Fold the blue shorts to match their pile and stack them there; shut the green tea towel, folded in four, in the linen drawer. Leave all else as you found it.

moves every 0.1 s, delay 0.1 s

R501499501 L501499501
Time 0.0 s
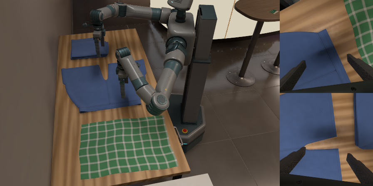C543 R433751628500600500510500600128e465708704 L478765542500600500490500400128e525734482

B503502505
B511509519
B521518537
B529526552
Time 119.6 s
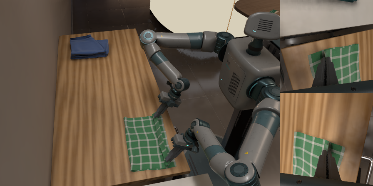C543 R526785503450586490585551514003e515697576 L538785429450586490415449486003e589699358

R507504502 L506504501
R503502502500500501500
L502500501
hold
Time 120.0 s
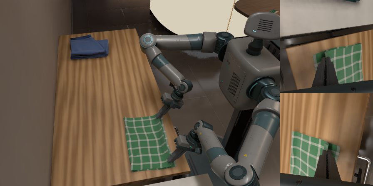C543 R528787504448585490584553514003e515701574 L540787429448585490416447486003e590702358

R501499501 L501499501
R501499501500500500506 L501499501499500500506
hold
R501498501500500500513 L501498501500500500513
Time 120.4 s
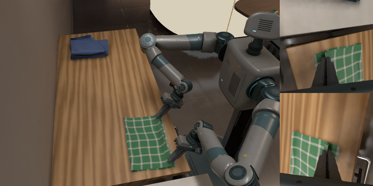C543 R528787504448585490584553513007e515701574 L540787429449585490416448487008e589702358

R501498501500500499500
R502497501500500499510 L502496501500500499509
R502496501500500498500 L502496501500500498500
R503495501501500498503 L502495501500500498504
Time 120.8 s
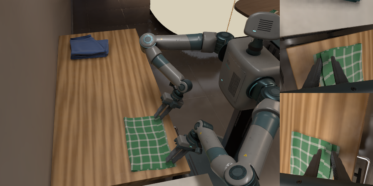C543 R529787504449585490584552514030e515700574 L541787429449585490416448486030e590702358

R504494502501500497500e500491501 L504494502501500497500
R506493502501500496503e500488501 L506493502501500496503
R509491502501500494500 L509491503501500494500
R512489503501500492500 L512489503501500492500
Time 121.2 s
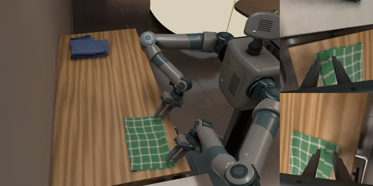C543 R530785504452587491586549514036e515698575 L541785429452587490414451486037e590700357

R514488504502500491500 L514487504502500491500
R515486504502500490504 L516486504502500490503
R514485503502500490500 L514485503502500490500
R512485503502500490500 L512485503502500490500e500478501
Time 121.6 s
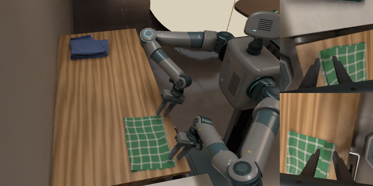C543 R534781505461592492590540515040e515693577 L546781430461592492410460485040e590694357

R508484502502500491500 L507483503502500491500
R504483501502500491503 L504482502502500491504
R499480500502500491500 L499480501502500491500
R496480500502500491500 L496480499502500491500
